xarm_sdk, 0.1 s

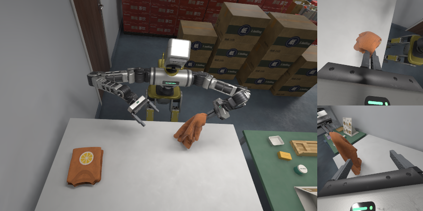R 426 -142 1135, 58 74 -34, 79 -62 0, 110. L 409 186 1135, 3 -57 -82, -100 -5 0, 5. Base. Camera 935 -180 1892, -62 9 -78, 2 99 10
right.set_servo_cartesian([425.9, -141.9, 1134.7, -179.8, -70.1, 51.7])
right.set_gripper_position(850)
left.set_servo_cartesian([409.0, 185.5, 1134.8, -180.0, -34.9, -86.9])
left.set_gripper_position(38)
base.move(0.0, 0.0, 0.0)

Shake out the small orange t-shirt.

right.set_servo_cartesian([425.7, -141.9, 1135.0, -179.8, -70.1, 51.7])
left.set_servo_cartesian([406.3, 170.1, 1166.3, -180.0, -38.9, -86.0])
left.set_gripper_position(0)
base.move(-0.2, 0.0, 0.0)
